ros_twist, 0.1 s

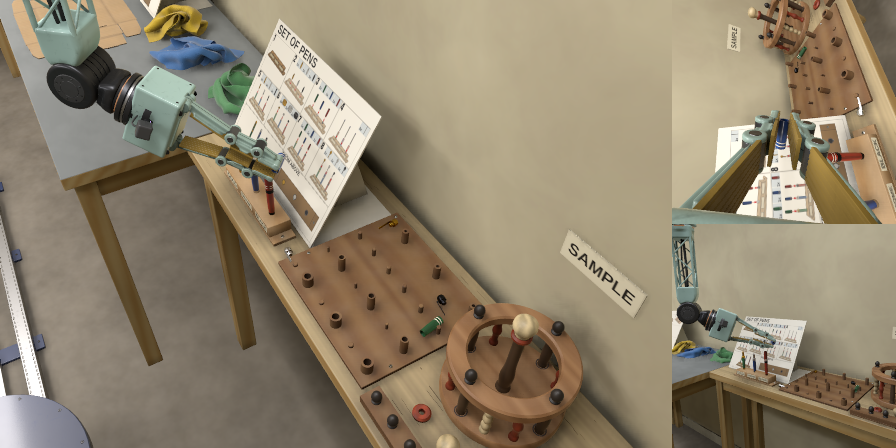R 750 -115 191, 68 -60 -42, -37 21 -90, 14. Camera 453 -895 869, 35 61 -71, 87 -49 0

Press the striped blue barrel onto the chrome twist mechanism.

twist: {linear: {x: -0.023, y: 0.156, z: -0.009}, angular: {x: -1.42, y: 0.67, z: 0.53}}
gripper: {position: 0.000}
